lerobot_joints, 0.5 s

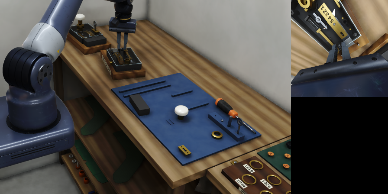R joints -36 59 52 0 69 159, 546 353 75, 0 0 -100, -84 55 0, 15. Torso joints 526. Base. Camera -147 -972 755, 45 72 -53, 87 -50 7
{"j1.pos": -35.9, "j2.pos": 58.7, "j3.pos": 52.0, "j4.pos": 0.1, "j5.pos": 69.3, "j6.pos": 159.0, "grip.pos": 14, "t1.pos": 526.5, "forward.pos": 0.0, "left.pos": 0.0, "turn_left.pos": 0.0}

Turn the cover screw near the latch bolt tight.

{"j1.pos": -36.0, "j2.pos": 58.9, "j3.pos": 51.7, "j4.pos": -0.1, "j5.pos": 69.6, "j6.pos": 96.3, "grip.pos": 14, "t1.pos": 526.5, "forward.pos": -0.2, "left.pos": 0.2, "turn_left.pos": 0.0}
